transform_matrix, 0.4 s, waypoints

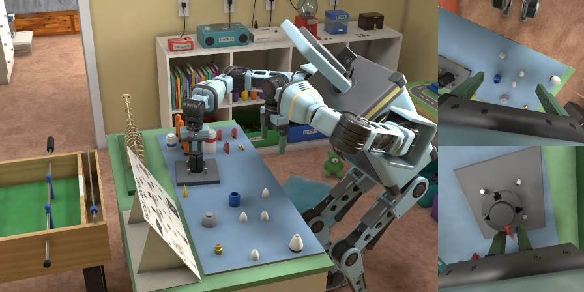R 605 -298 72, 0 -1 -100, 95 -31 0, 22. L 456 45 261, 0 0 -100, 0 100 0, 110. Base. Camera 1272 1357 1096, -37 -79 -48, -91 42 0
right matrix: 0.313 0.950 -0.004 0.605 0.950 -0.313 -0.008 -0.298 -0.009 -0.002 -1.000 0.072; gripper: 0.022
left matrix: -1.000 0.000 0.000 0.456 0.000 1.000 -0.001 0.045 0.000 -0.001 -1.000 0.261; gripper: 0.110
base: 0.000 0.000 0.000

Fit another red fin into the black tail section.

right matrix: 0.311 0.950 -0.004 0.605 0.950 -0.311 -0.007 -0.298 -0.008 -0.001 -1.000 0.090
left matrix: -1.000 0.000 0.000 0.455 0.000 1.000 -0.001 0.045 0.000 -0.001 -1.000 0.261
